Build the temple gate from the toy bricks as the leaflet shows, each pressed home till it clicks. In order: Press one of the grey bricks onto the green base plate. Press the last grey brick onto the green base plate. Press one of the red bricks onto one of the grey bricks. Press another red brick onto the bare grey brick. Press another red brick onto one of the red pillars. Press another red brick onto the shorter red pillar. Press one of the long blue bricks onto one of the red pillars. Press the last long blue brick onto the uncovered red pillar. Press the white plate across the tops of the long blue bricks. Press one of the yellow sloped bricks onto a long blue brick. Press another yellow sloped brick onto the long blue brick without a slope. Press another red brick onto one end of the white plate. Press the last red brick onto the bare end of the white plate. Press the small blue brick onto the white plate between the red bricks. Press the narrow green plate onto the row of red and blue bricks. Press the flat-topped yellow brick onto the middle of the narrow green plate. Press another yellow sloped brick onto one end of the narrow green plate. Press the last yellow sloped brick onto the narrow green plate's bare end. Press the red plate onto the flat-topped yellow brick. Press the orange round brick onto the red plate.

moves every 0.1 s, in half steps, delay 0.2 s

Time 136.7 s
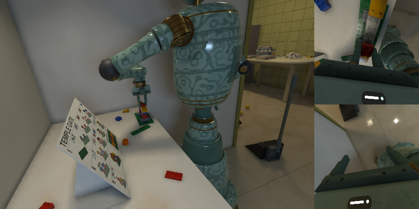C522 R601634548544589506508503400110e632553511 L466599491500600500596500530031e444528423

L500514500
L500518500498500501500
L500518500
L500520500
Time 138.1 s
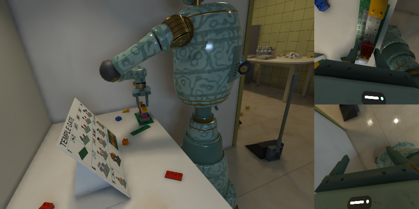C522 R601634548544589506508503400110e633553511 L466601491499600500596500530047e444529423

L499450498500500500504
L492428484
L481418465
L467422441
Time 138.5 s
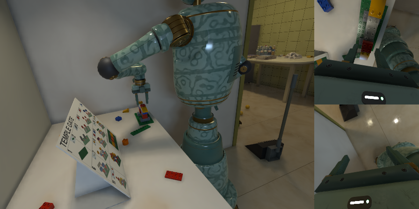C522 R601634548544589506508503400110e632553511 L465592490499600500596501529051e442524422

L458434423
L453444414
L451448408
L451452408
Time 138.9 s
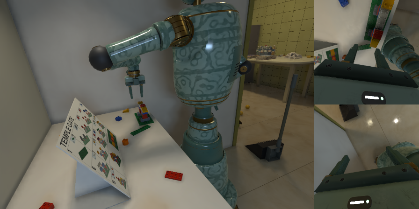C522 R601634548544589506508503400110e632553511 L457577475499600501596500529051e443512405

L450452407
L451452408
L451452408497498499500
L449452409
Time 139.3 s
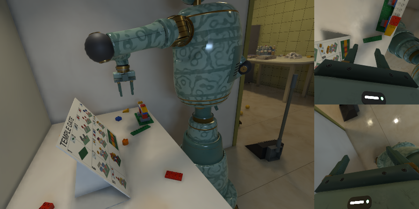C522 R601634548544589506508503400110e632553511 L447567457500600501596500529051e452503384

L450452411
L452454410
L452452410
L450452411
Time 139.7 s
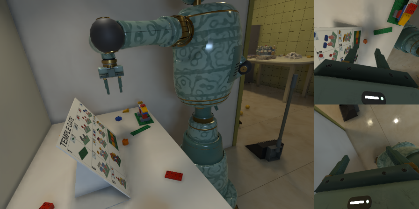C522 R601634548544589506508503400110e632553511 L437557438500600500595500530051e464496371

L453454414
L458460423
L463464433
L472472447
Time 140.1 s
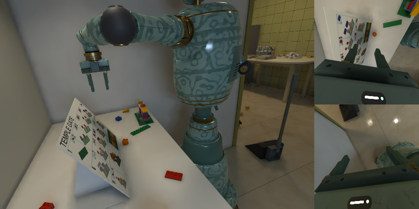C522 R601634548544589506508503400110e632553511 L428549422500600501595500530051e472494366

L480480463
L490490480
L496496493
hold
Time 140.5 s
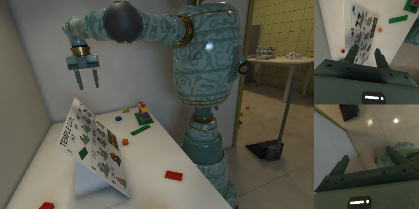C522 R601634548544589506508503400110e632553511 L422544412500600501595500530051e476492363

hold
hold
hold
L501500502
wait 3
B500502498
B501509491
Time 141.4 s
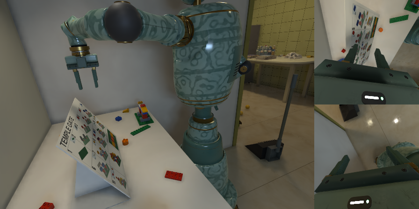C522 R601634548544589506508503400110e632553511 L422544412500600500595500530051e476492363

B501519481
L496502497 B502529471
B503537464
B504542458
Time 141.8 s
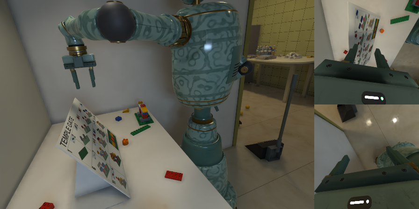C522 R600634540544589504503503400110e630553502 L415543414500600500597500526051e466492362

B504544456
B504543456
B504541459
B503535465
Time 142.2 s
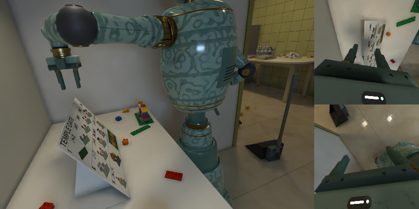C522 R596634521545589499491503400110e621553480 L397544418500600500599500513051e441492361

B502528472
B501518482
B501508492
hold
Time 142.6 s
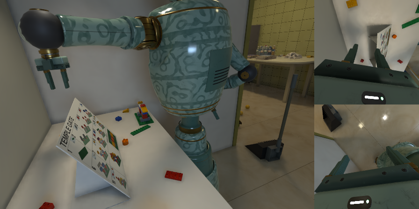C522 R592634508545589495482503402110e614553465 L385544422500600500600500505051e425492362

hold
hold
hold
hold
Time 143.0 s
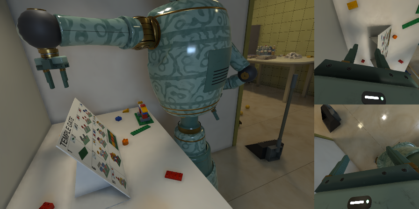C522 R592634508544589495482503402110e613553465 L385543423500600500600500505051e424492362

Le501488502
hold
Le503474501
Le503470501
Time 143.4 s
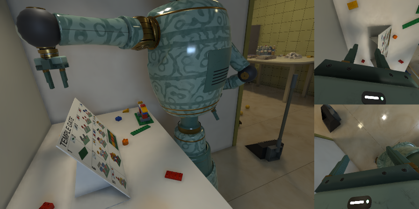C522 R592634508544589495482503402110e613553465 L385544423500600500600500505051e424491362

Le502466504
Le504466503
Le504462505
Le504454509
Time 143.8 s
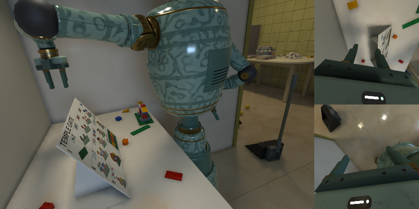C522 R592634508545589495482503402110e613552465 L385544423500600500600500505051e424486362

L500498500e505448511
Le505442515
Le506438522
L501500502e507434528
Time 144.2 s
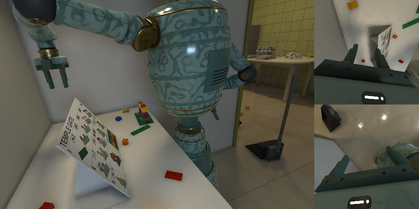C522 R592634508545589495482503402110e613553465 L385544423500600500600500505051e426474365

L501498502500502500500e506432535
Le508430539
Le509430545
L500500500e508434552
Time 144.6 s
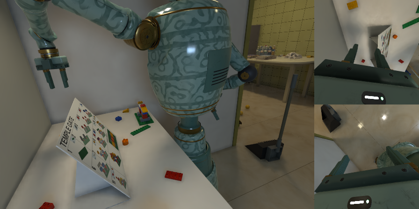C522 R592634508545589495482503402110e613553465 L385544423500600500600500505051e427460372

Le509444549
hold
hold
hold
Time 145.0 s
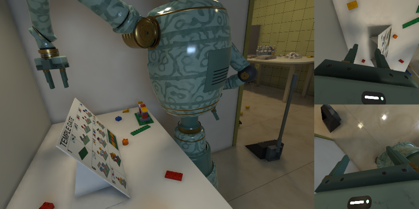C522 R592634508544589495482503402110e613553465 L385544423500600500600500505051e428449381

hold
hold
L492502479499494498500
L482506453498488496500
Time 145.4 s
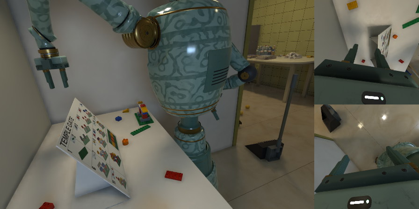C522 R592634508544589495482503402110e613553465 L385544423500600500600500505051e428449380

L480524427497480495500
L488546417498474492500
L499564416498468492500e492524484
L505570420496466491500
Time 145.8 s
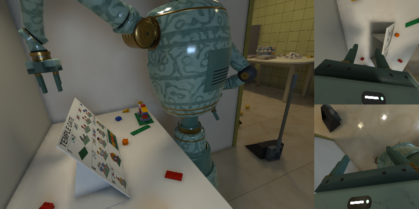C522 R592634508544589495482503402110e613553465 L381549410504600500598496518051e428453376

L511570423493464490500
L512568429493464490500
L514568433492464493500
L515568435491464491500
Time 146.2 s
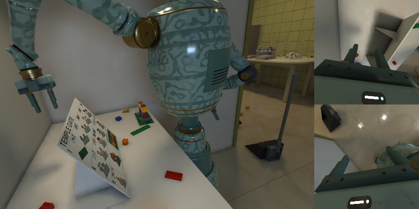C522 R592634508544589495482503402110e613553465 L383563394512599498590490542051e425459374

L516564437491464491500
L516562437491464491500
L516560437489464492500
L515560435489464492500
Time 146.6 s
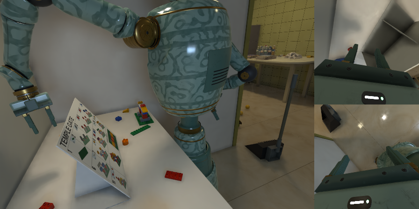C522 R592634508544589495482503402110e613553465 L386577381519598496575488565051e421468372

L517560429488464493500
L517560429488466493500
L519560426488466493500
L522560422488466493500
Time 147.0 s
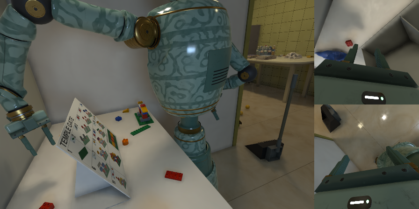C522 R592634508544589495482503402110e613553465 L390590367526596494555490583051e419479371

L522560418486466494500
L521562416486468494500
L520558423488474495500
L518552436491480495500
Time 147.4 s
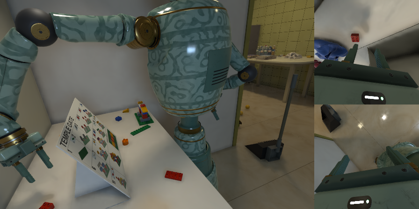C522 R592634508544589495482503402110e613553465 L393601352533594493536495593051e418490369

L512544456492488497500
L506536477496494500500
L503522492498498501500
hold
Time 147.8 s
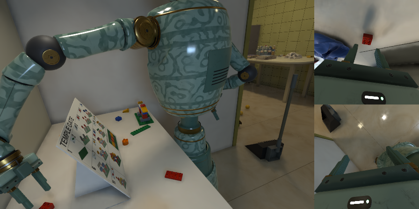C522 R592634508544589495482503402110e613553465 L397613340537593492523499597051e420508368

hold
hold
hold
L503510501500496500500
L508522503500494500500
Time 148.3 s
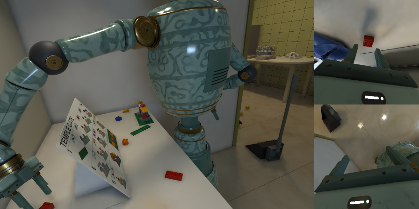C522 R592634508544589495482503402110e613553465 L397614340536593492523500597051e420509368

L508534503
L503536501
L500530500
L500520500
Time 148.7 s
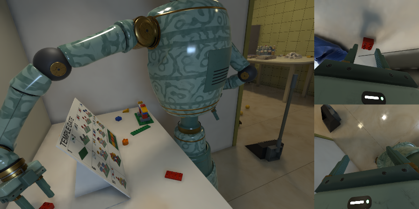C522 R592634508544589495482503402110e613553465 L398620340537593493520499598051e421516369

hold
L501504502
hold
L500500500500498500460
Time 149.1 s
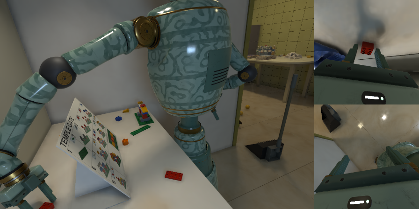C522 R592634508544589495482503402110e613553465 L398623341537593493520500598051e422520369

L500498500500498500460
L500498500500500500460
L500498500498500501490
L500496500498500501490
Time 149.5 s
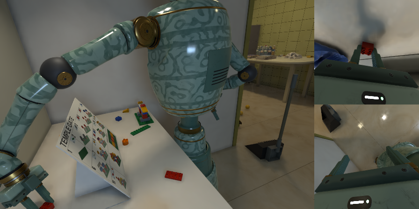C522 R592634508544589495482503402110e613553465 L398623341537593493520500598031e422520369

L500474500500500500490e501470484
L498450505
L488438535
L479442570
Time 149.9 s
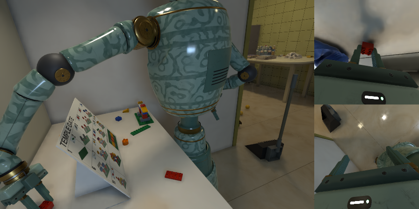C522 R592634508545589495482503402110e613553465 L398618341536593492520500598031e422513367

L473448591
L469454600
L469458604502502499500
L469458604502506499500
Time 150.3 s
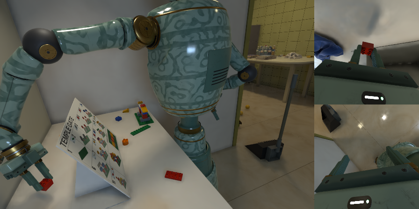C522 R592634508545589495482503402110e613553465 L392607358536593492520500598031e418499369

L470458602500510500500
L470460602500514500500
L470462603500516500500
L473464604502516499500
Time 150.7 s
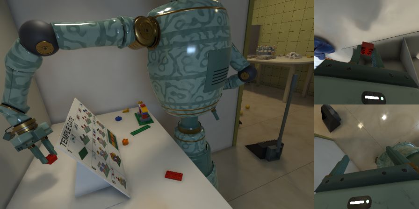C522 R592634508545589495482503402110e613553465 L386598379536593490526500596031e417496370

L477464607500518500500
L480464605500520500500
L486466607500520500500e489562532
L492468611500522500500
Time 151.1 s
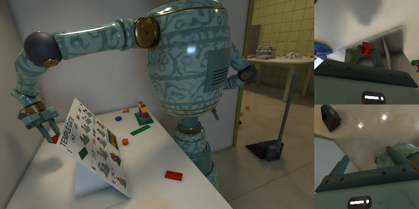C522 R592634508545589495482503402110e613553465 L381590401534593485539500592031e416507372

L502472613500524500500
L512476610499524498500
L521478608501524497500
L531482605502524499500
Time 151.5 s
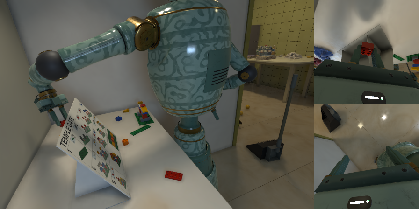C522 R592634508545589495482503402110e613553465 L380585421532593481552500586031e413516380

L544488603500524500500
L554492601500524500500
L562496594500524500500
L568498589502524499500
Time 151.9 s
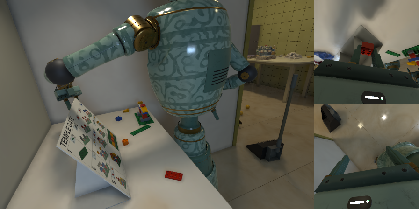C522 R592634508545589495482503402110e613553465 L389581445527593474568500574031e409524396

L575500586501524497500
L578502582501522497500e500524564
L582502578500522500500
L586504576500522500500
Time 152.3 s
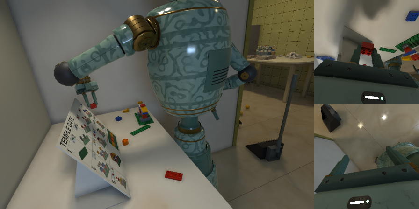C522 R592634508545589495482503402110e613553465 L404581463523593470579500561031e408528409

L590504574502522499500
L591506571501522497500e506506575
L593508568502522499500
L592508566500520500500
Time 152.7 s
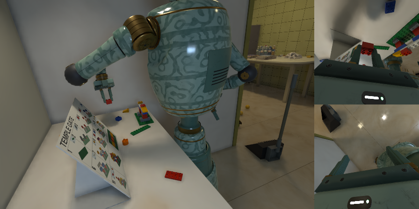C522 R592634508545589495482503402110e613553465 L422582479518593467588500547031e409530424

L593510563500518500500
L595510563502516499500e536520583
L595514563502514499500e546524580
L592516560501512497500e551524577
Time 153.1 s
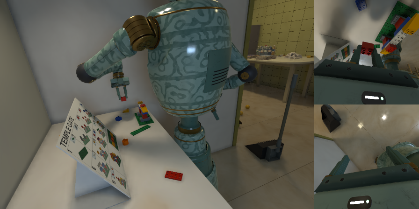C522 R592634508545589495482503402110e613553465 L439584490513593465593501536031e412532437

L582520554502508499500e552522566
L567526545e550524551
L540532527e540526527
L518536509e528528507
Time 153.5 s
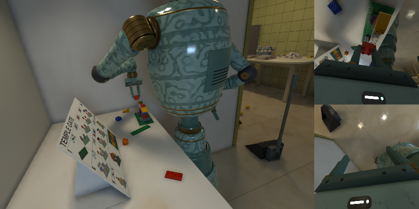C522 R592634508544589495482503402110e613553465 L459589503511593464596500529031e425537456

L504524500e514520497
L500508500500500500500
hold
L500500500
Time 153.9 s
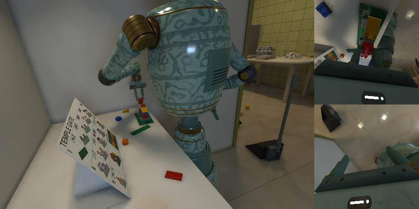C522 R592634508544589495482503402110e613553465 L461594505511593464596500529031e428541457

hold
L500506500
L501510502
L503514501501500502500
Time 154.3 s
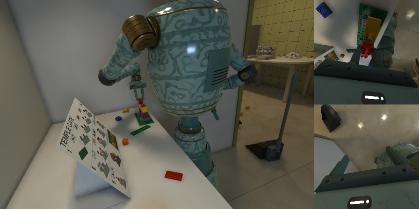C522 R592634508544589495482503402110e613553465 L461594505511593464596500529031e429541457

L500512500
L500510500
L499508503
L499508503
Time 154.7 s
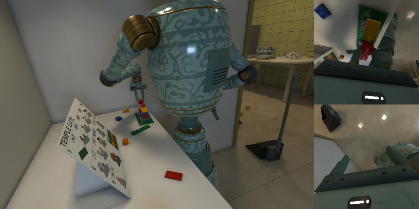C522 R592634508544589495482503402110e613553465 L461597505510593465596500529031e430543457

L500508500
L502510499
L502512499
L500514500
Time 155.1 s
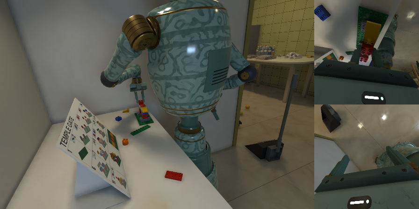C522 R592634508544589495482503402110e613553465 L461598505510593465596500529031e431544457

L499518498
L499524498
L499528498
hold
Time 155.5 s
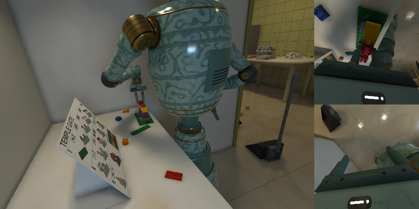C522 R592634508544589495482503402110e613552465 L461599505511593465596500529031e431544456

hold
hold
L499510498
L501502497500500500516
L501500497
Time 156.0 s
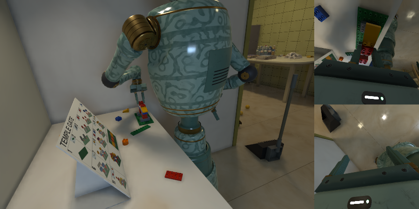C522 R592634508544589495482503402110e613553465 L461600505511593464596500529031e432545457

hold
L500498500
L500494500
L500476500
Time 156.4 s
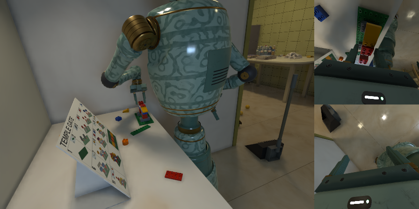C522 R592634508544589495482503402110e613553465 L461600505511593464596500529047e432545456

L494456501502502499504e479478503
L468450502502512499500e475474499
L441456502504522498500e471472494
L427474500505530497500e467470487
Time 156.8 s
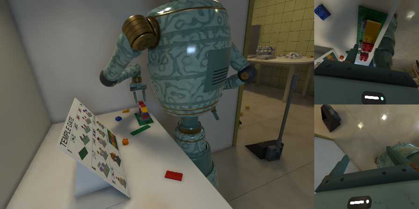C522 R592634508544589495482503402110e613553465 L461594505510593465596500528051e428541457

L428492495505534497500e472482480
L433506490507538496500e481496474
L439516485507536496500e485504469
L442524482506536499500
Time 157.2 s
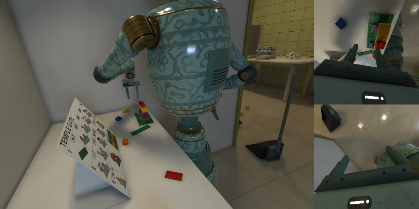C522 R592634508545589495482503402110e613553465 L446590505505594467600497506051e422537453

L446528482506536499500
L452532483508538498500
L452534483509536500500
L452540483510536502500
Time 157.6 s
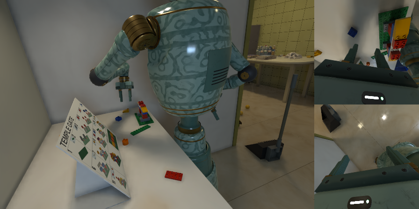C522 R592634508544589495482503402110e613553465 L434595502499596471598495480051e421541445

L451544482510536502500
L456550484509534500500
L463554487507532501500
L476552492505524502500
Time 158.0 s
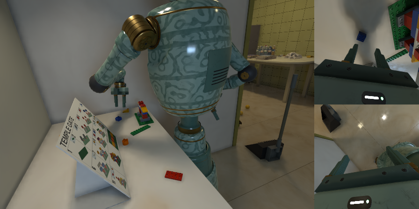C522 R592634508544589495482503402110e613553465 L424603499492598479589498455051e423547437

L489540496505514502500
L497524499
hold
L500500500500500500500
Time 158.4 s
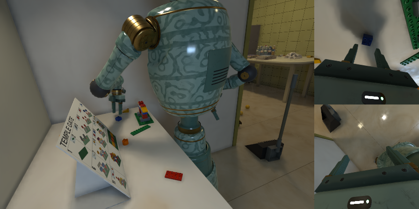C522 R592634508544589495482503402110e613553465 L420613497489598484582500443051e425550433

hold
L500502500
L504510503
L507520505
L504530505
